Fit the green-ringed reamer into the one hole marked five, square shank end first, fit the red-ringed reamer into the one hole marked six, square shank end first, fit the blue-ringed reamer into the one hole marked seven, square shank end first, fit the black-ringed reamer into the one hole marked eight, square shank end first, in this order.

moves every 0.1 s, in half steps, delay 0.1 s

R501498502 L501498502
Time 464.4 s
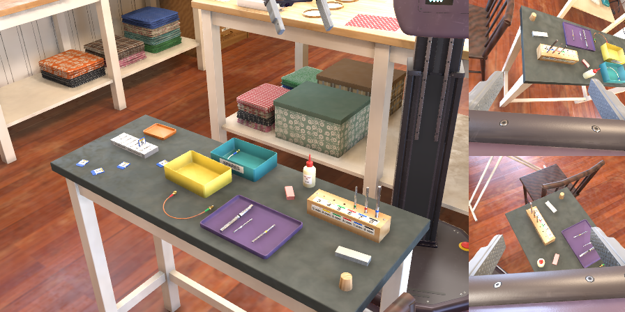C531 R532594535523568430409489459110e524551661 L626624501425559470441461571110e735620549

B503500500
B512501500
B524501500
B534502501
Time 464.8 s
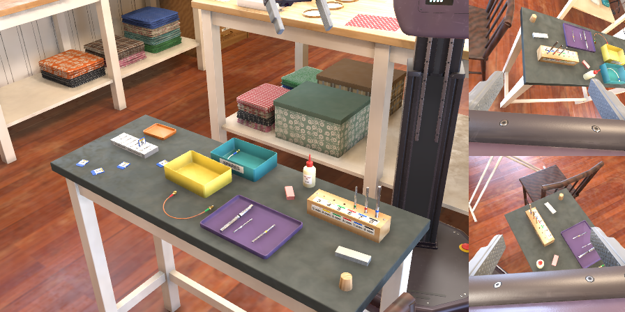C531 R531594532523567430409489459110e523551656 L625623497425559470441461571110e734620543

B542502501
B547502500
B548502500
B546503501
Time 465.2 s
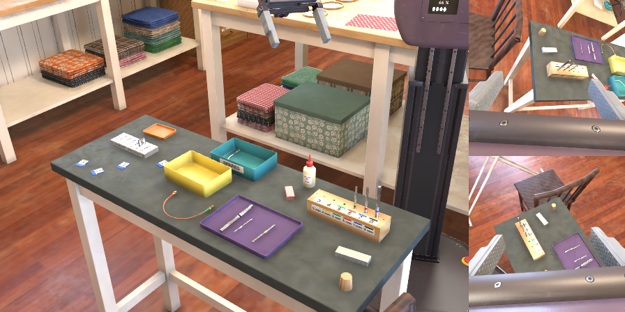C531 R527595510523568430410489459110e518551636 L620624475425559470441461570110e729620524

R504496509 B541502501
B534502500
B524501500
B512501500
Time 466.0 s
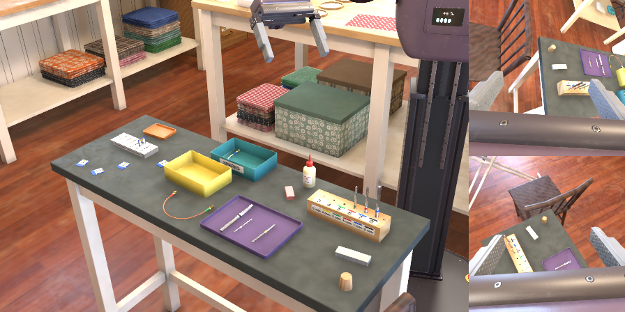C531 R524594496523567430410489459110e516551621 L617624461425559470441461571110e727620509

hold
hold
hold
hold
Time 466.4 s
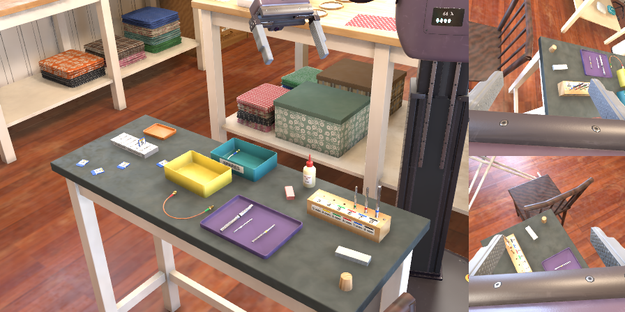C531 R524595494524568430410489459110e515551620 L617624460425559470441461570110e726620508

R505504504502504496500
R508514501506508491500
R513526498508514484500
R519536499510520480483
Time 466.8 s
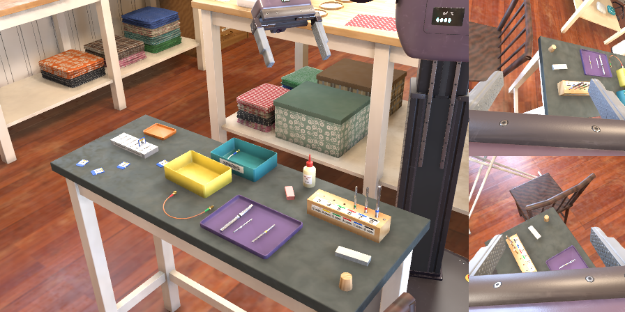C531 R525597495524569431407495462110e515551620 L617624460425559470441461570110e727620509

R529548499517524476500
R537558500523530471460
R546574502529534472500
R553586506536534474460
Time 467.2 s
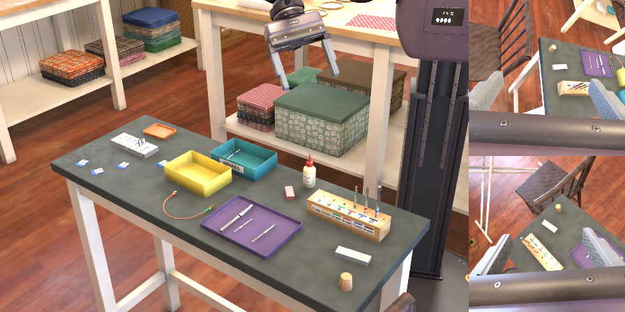C531 R533611494524575439403521487076e508554612 L617624460425559470441461570110e726620509

R560594509538532480473
R563596512537530490464
R559596517534526500500
R553590519529522509478e470638369
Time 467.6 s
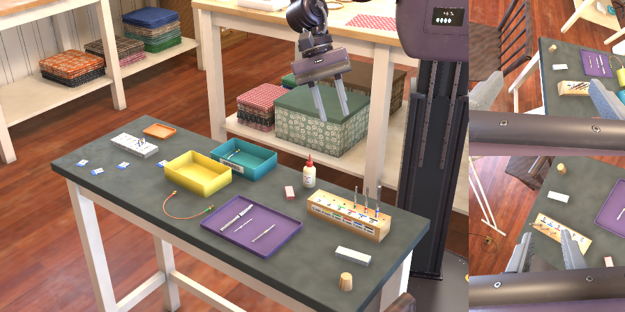C531 R546633496520588457406529517025e496572590 L617624460425559470441461570110e726620508

R543574516520514515500e489606385
R530556511511508519500e501564408
R525550511507506517500e505534425
R524548510506504515500e506506427
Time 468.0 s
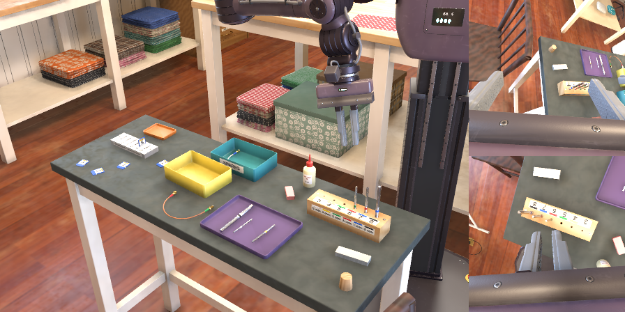C531 R553646498507593465405517527013e495587574 L617624460425559470441461570110e726620508

R520550508504504519500e508494418
R519550506501502522500e513488412
R515540507497502517500e516490432
R509526506497500512500e512494455
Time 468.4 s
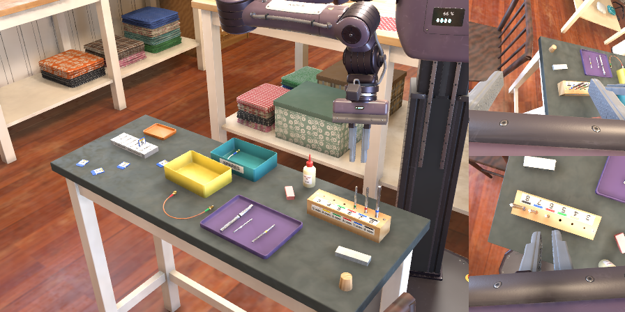C531 R558658499492594466405503530013e498586554 L617624460425559470441461570110e727620509

hold
R501502504
hold
hold
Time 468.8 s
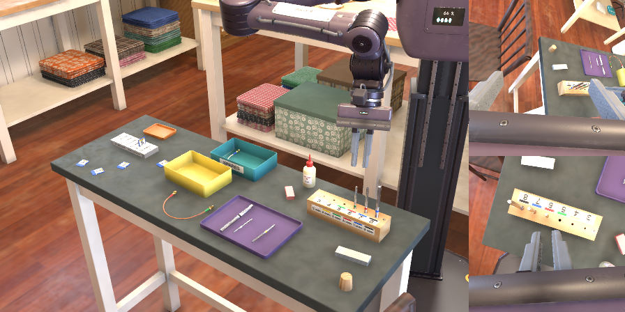C531 R558660500490593465404500529013e498586551 L617624460425559470441461570110e727620509

hold
hold
R502498503
hold
hold
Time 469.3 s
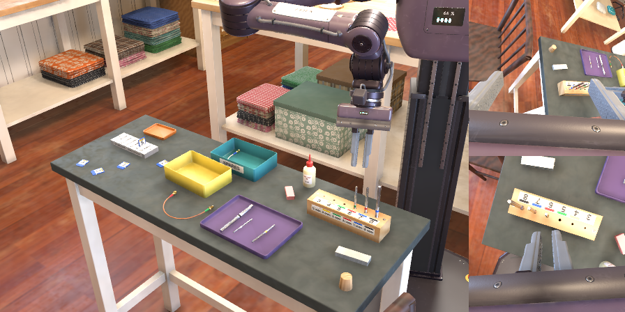C531 R558660500490593465404500529013e498586551 L617624460425559470441461570110e727620509

hold
R498504494
R494510485e503490493
R492518479e503484490
R490526473e503490490
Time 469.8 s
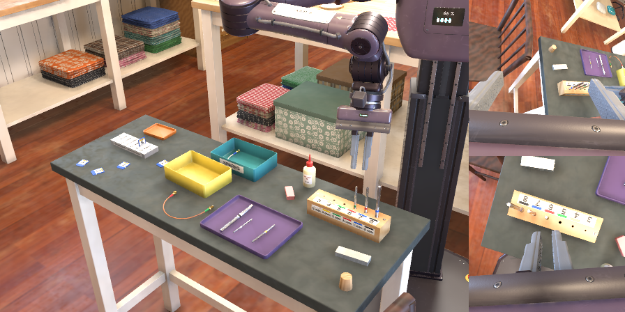C531 R557662497490593465404500529013e498584550 L617624460425559470441461570110e726620508

R494532477e503498490 Le497498500
R495536486e505504494
R497532492e503510498 Le498498501
R498524497500502500500
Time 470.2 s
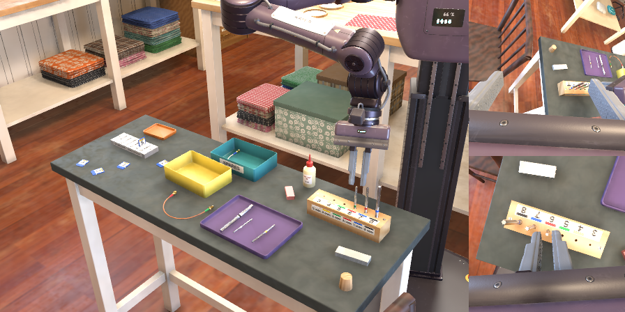C531 R556669493489593466404500529013e499585549 L617624460425559470441461570110e726620508

R499518498
R500516500
R501508502
R501502502
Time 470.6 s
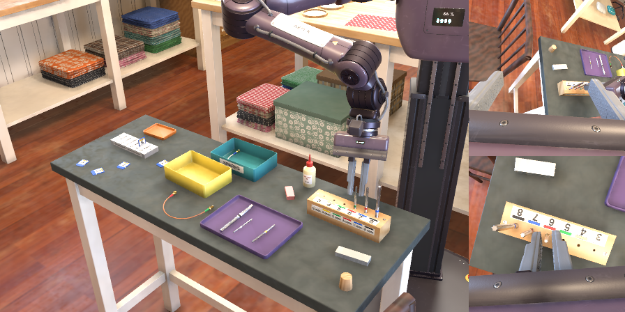C531 R555673492489593466405500530013e499587548 L617624460425559470441461570110e727620509

hold
R501498502500500500487
hold
hold
hold
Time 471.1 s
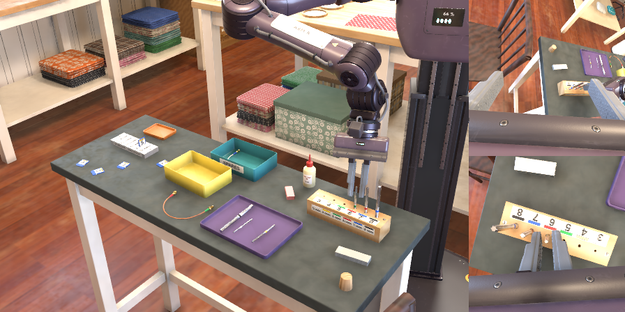C531 R555673492489593466405500530004e499587548 L617624460425559470441461570110e727620509

hold
hold
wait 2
R500488503
R500478503
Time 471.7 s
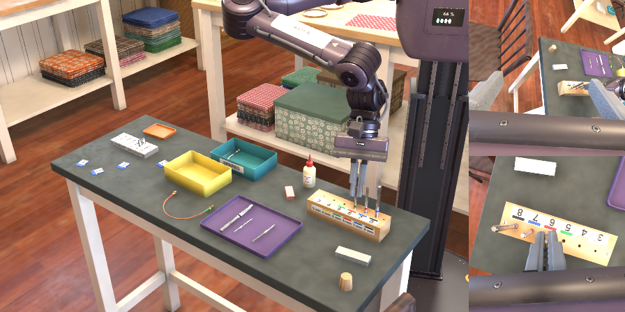C531 R555673492489593466405500530003e499586548 L617624460425559470441461570110e727620509

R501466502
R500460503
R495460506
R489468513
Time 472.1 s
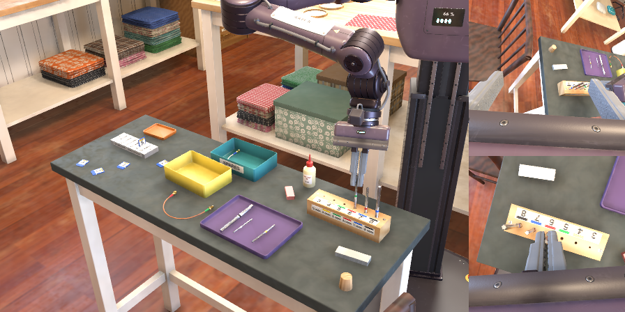C531 R555665492489593466405500530003e498583549 L617624460425559470441461570110e727620509

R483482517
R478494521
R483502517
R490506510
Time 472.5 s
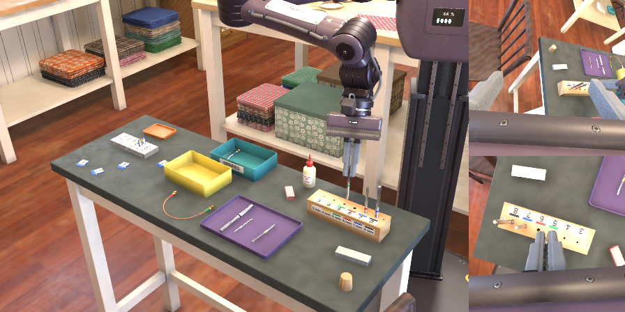C531 R551663496489593466405500530003e496582556 L617624460425559470441461570110e727620509

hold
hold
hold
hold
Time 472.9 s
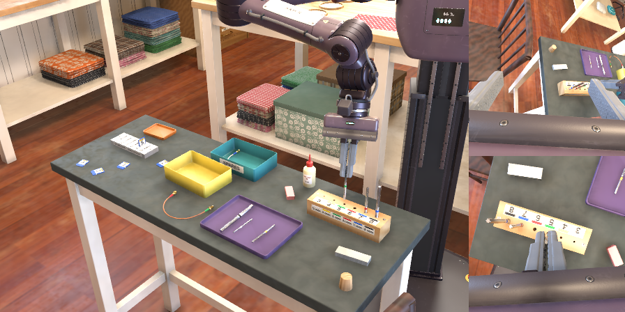C531 R550663496489593466405500530003e496582557 L617624460425559470441461570110e727620509

R501500502
R501504502
R501508502
R500508500
R500506500
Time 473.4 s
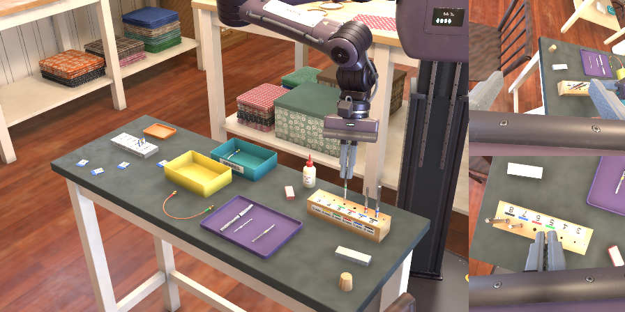C531 R550665496489593466405500530003e496583557 L617624460425559470441461570110e727620509

R501506502
R502506503
R501506502
R501508502
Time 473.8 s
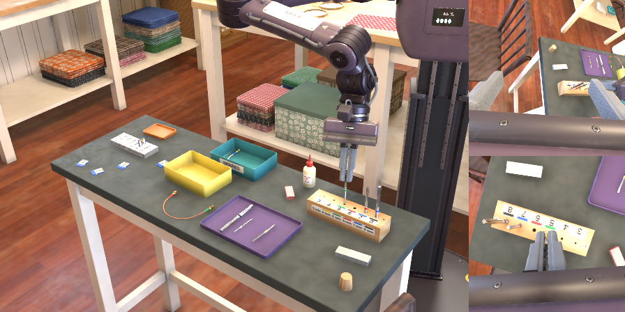C531 R550666496489593466405500530003e496583557 L617624460425559470441461570110e727620508

R501510502
R501510502
R501508502
R500510503
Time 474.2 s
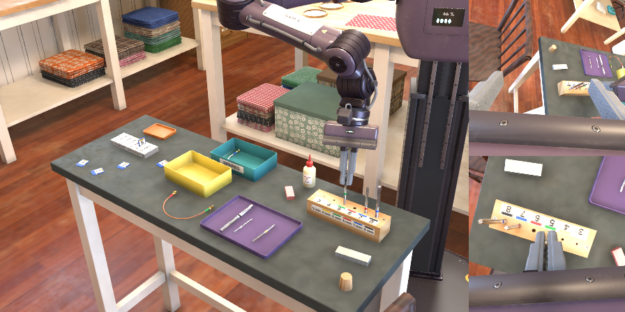C531 R550669496489593466405500530003e496584557 L617624460425559470441461570110e727620508

R500510503
R501510502
R501510502
R501510502
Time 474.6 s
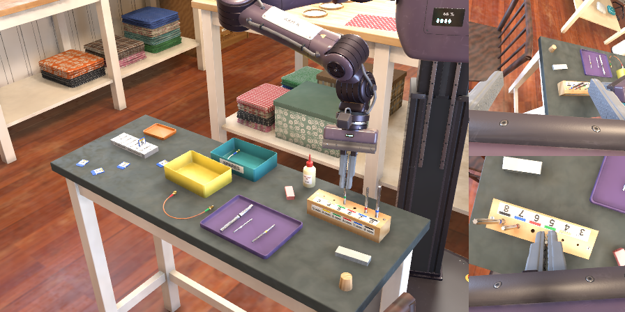C531 R550671496489593466405500530003e497585557 L617624460425559470441461570110e727620508

R501510502
R501508502
hold
hold
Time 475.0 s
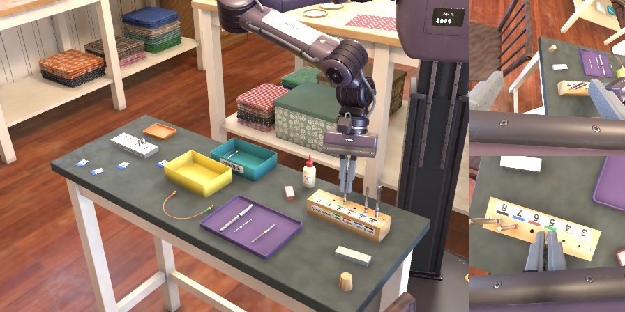C531 R550673496489593466405500530003e497586557 L617624460425559470441461570110e727620508

hold
R501500502500500500510
hold
hold
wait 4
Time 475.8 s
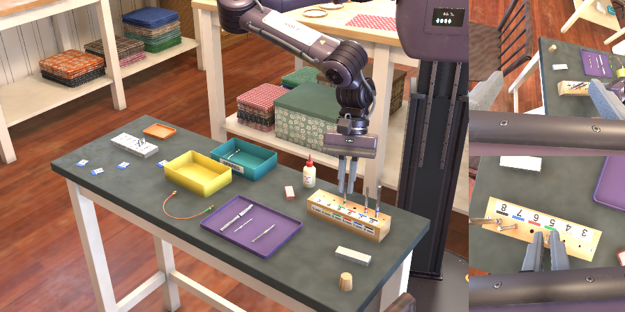C531 R550674496489593466405500530013e497586557 L617624460425559470441461570110e727620508

hold
R500492503
R501482504
R502470506
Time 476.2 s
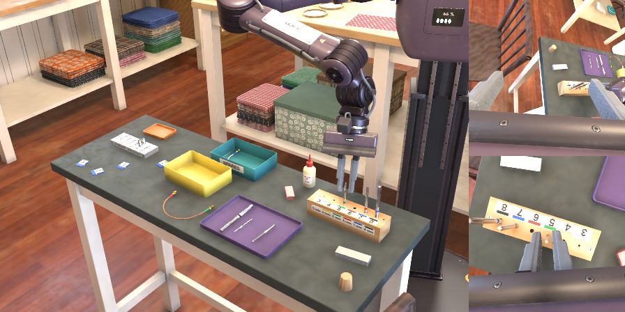C531 R550672496489593466405500530013e497585557 L617624460425559470441461570110e727620509

R503460510e499480498
R506454508
R511454502
R523466491e511486457
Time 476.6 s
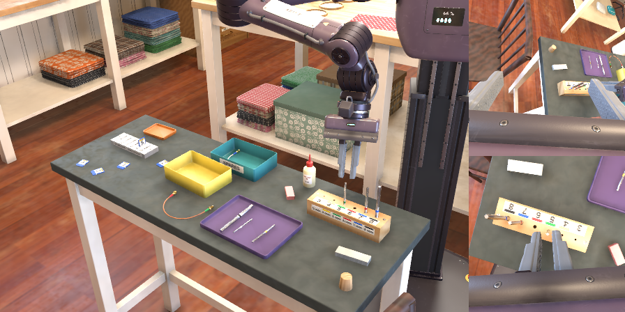C531 R552662497489593466405500530013e496582556 L617624460425559470441461570110e727620509

R539482475500498500500e522478430
R541498468e527474424
R534512468e526488437
R523522477e517504458
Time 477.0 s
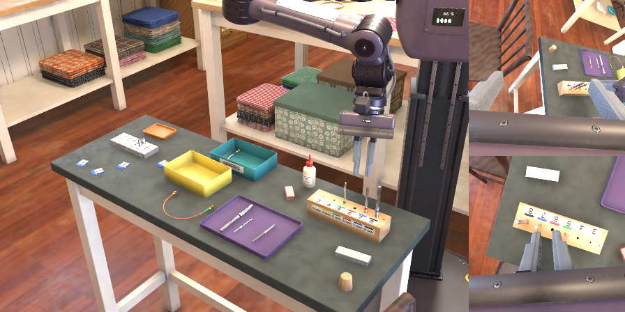C531 R559661492490593466404500529013e500578545 L617624460425559470441461570110e727620509

R509530489e510510480
R500532497
R498530497
R498526497
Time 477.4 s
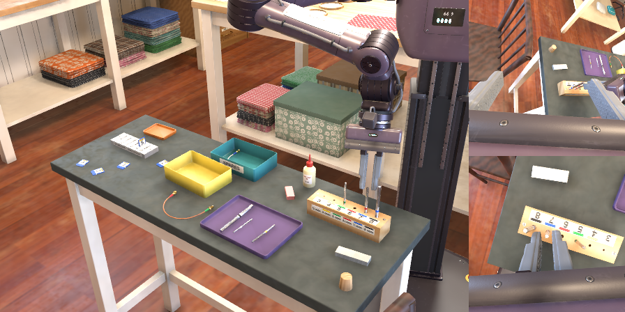C531 R560669488489593466404500529013e503580539 L617624460425559470441461570110e727620509

R500520497
R502510499498500501500
R501504502
hold
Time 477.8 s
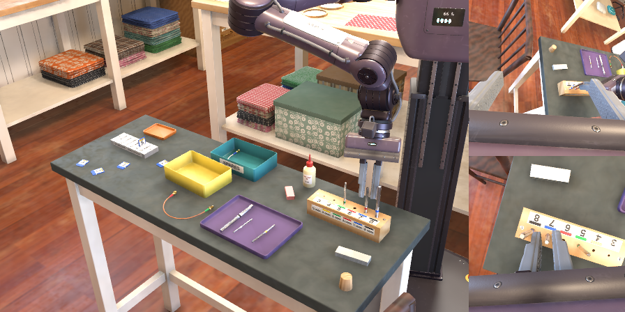C531 R561672488489593465404500529013e503582538 L617624460425559470441461570110e727620509

hold
R500498503500500500487
hold
hold
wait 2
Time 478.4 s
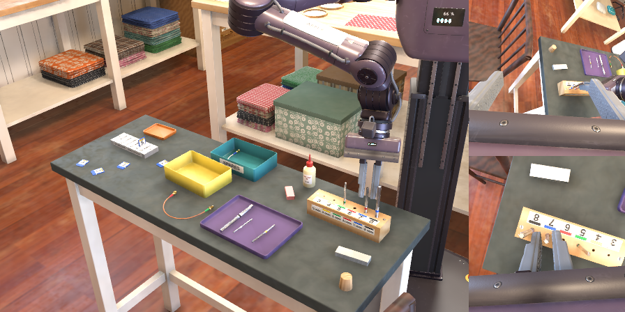C531 R560672488489593466404500529011e503582538 L617624460425559470441461570110e727620509

hold
hold
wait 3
R501488502
R501478502
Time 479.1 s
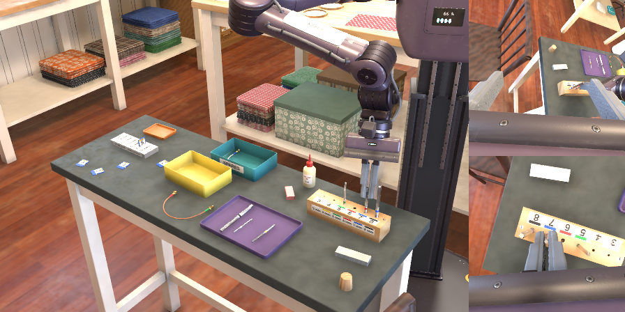C531 R560672488489593466404500529004e503582538 L617624460425559470441461570110e727620509

R500466503
R500460503
R495462506
R488466511
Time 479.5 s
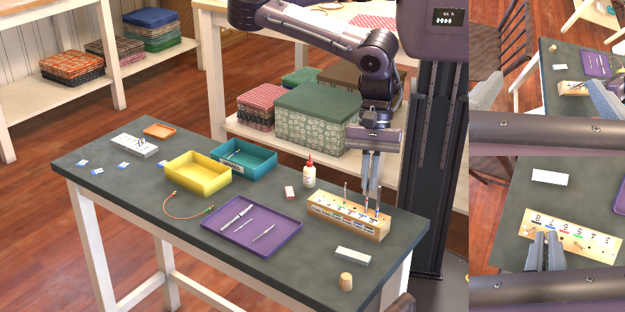C531 R560664488489593465404500529004e502578540 L617624460425559470441461570110e727620509

R481480518
R478494521
R483502514
R491506509
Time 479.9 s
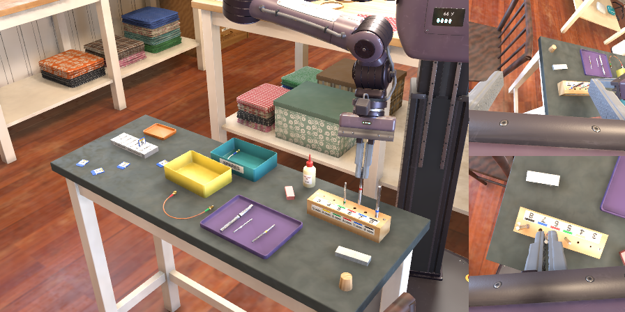C531 R556661491489593465404500529004e499577546 L617624460425559470441461570110e727620509

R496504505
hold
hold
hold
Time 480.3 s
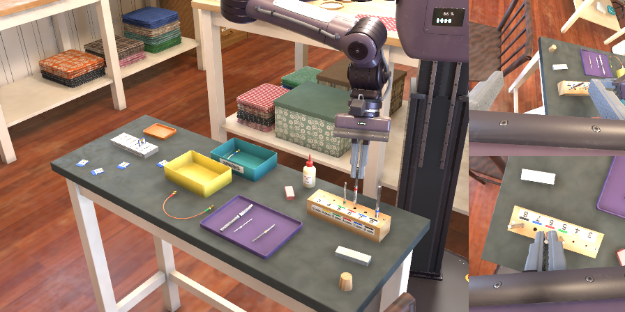C531 R555662492489593466404500529004e499577547 L617624460425559470441461570110e727620509

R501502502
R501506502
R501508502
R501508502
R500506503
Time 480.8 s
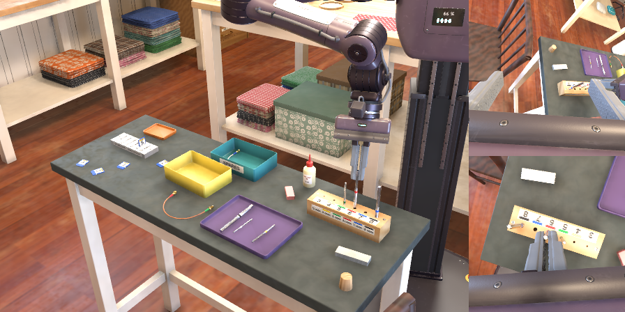C531 R556663492489593466404500529004e499578546 L617624460425559470441461570110e727620509

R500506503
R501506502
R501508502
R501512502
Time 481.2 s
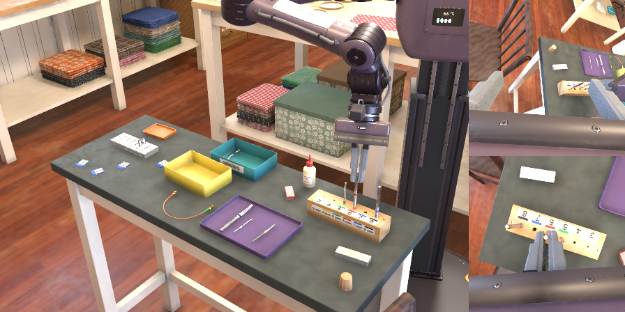C531 R555664492489593466404499529004e499579547 L617624460425559470441461570110e727620509

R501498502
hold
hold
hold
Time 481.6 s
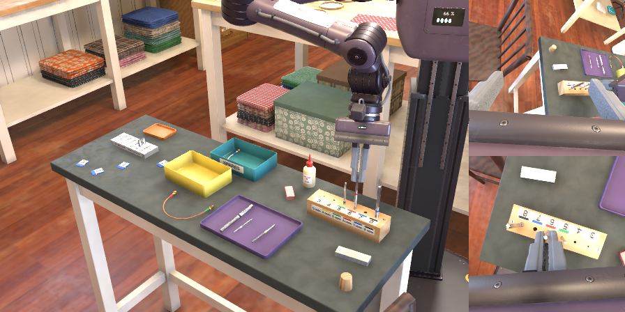C531 R556664492489593466404500529004e499579547 L617624460425559470441461570110e726620509

hold
hold
R501490502497500500500
R500484500493500500500
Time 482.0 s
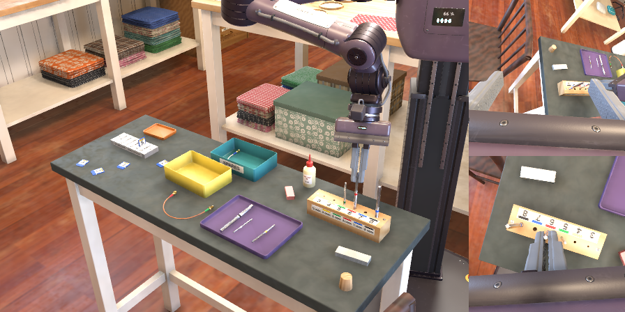C531 R556664492489593465404500529004e499579547 L617624460425559470441461570110e727620509

R498488501486500505500
R500494503480500507500
R501496502477500506500
R501496502480500507500
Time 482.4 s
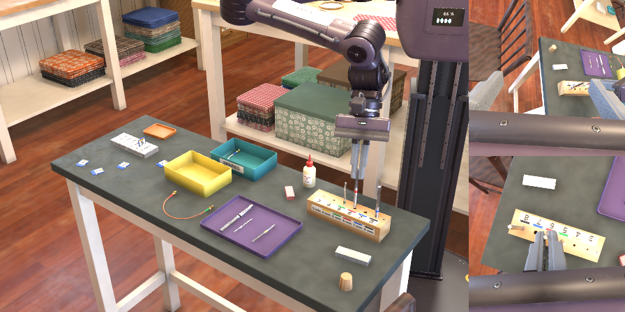C531 R555662492486588455404500529004e498580550 L617624460425559470441461570110e727620509

R500498503485500506500
R500498503490500503500
R501498502494500502500
hold
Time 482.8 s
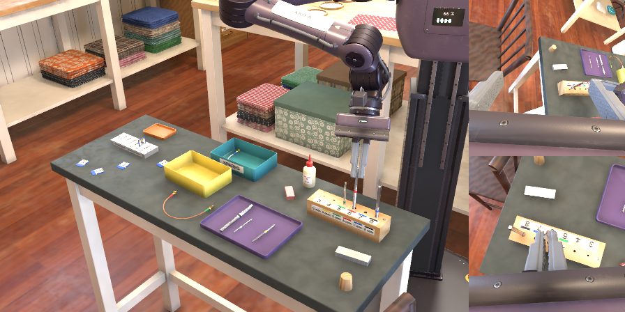C531 R555662492483582446404500530004e498581552 L617624460425559470441461570110e727620509

hold
hold
R501500502503500498500
R501500504509500496500
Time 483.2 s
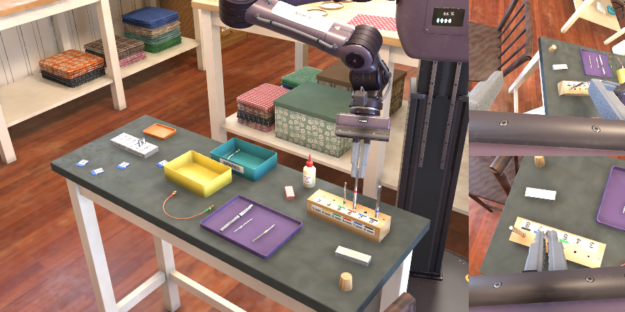C531 R555662492483582446404500529004e498581551 L617624460425559470441461570110e727620509

R502498506517500496500
R503498505520500493500
R501498504520500493500
R501498504518500494500
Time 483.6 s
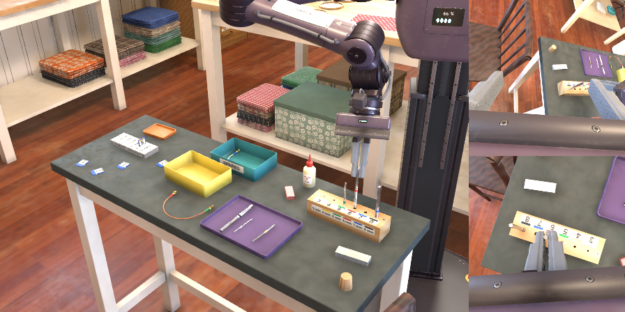C531 R556662492487589457404501529004e498579549 L617624460425559470441461570110e727620509

R502498506515500497500
R502498503509500499500
R501498502504500499500
hold
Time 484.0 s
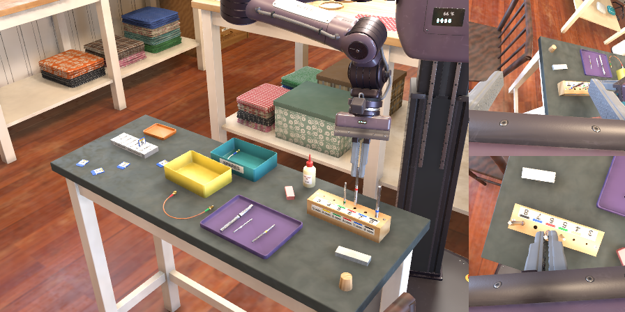C531 R556662493489593465404500529004e499578547 L617624460425559470441461570110e727620509

hold
R500500503
R500504503
R501508504
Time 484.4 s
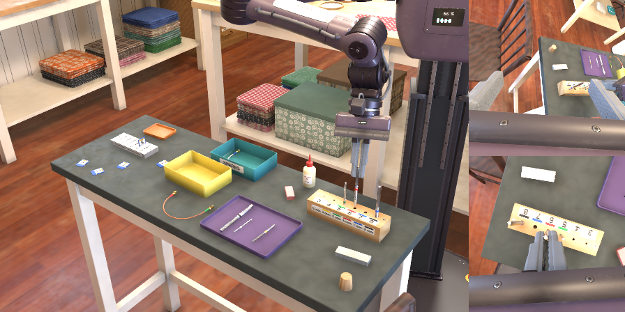C531 R556662493489593466404500529004e499579547 L617624460425559470441461570110e727620509

R501508502
R501506502
R501506502
R501506502
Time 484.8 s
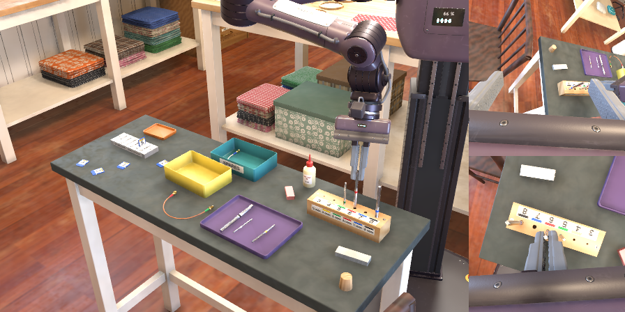C531 R556664493489593466404500529004e499580547 L617624460425559470441461570110e727620509

R501506502
R500508503
R500510503
R501510502
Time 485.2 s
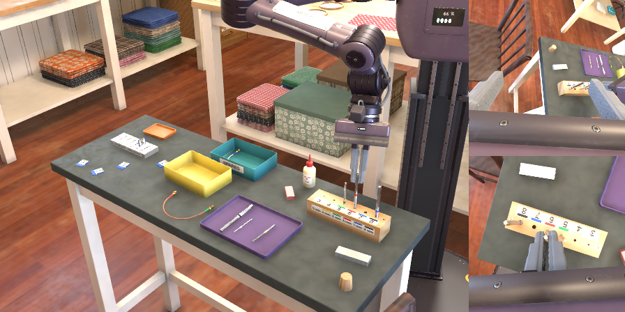C531 R556666493489593465404500529004e499581548 L617624460425559470441461570110e727620509

R501510502
R500510503
R500510503
R501508502
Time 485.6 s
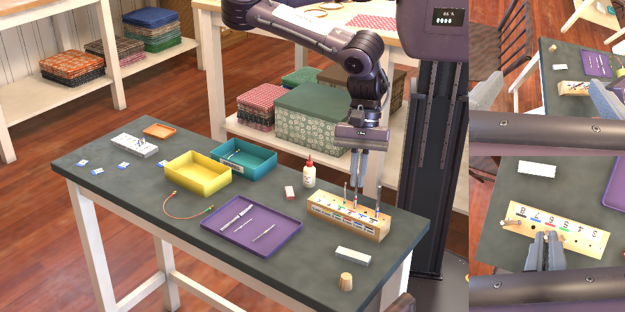C531 R556668493489593466404500529004e499582548 L617624460425559470441461570110e727620509

R501508502
R501510502e499500496
R501510502e499498496
R501508502
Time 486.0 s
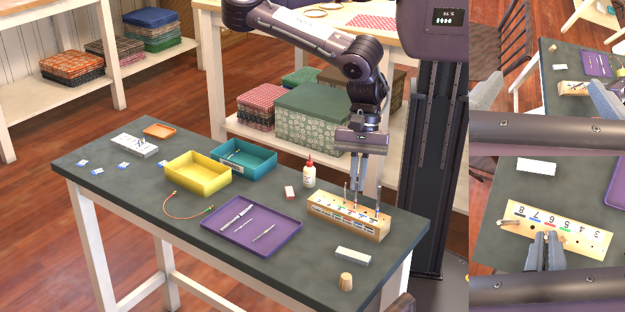C531 R556671493489593466404500529004e499582547 L617624460425559470441461570110e727620509

R500504503
hold
hold
R501500502500500500510
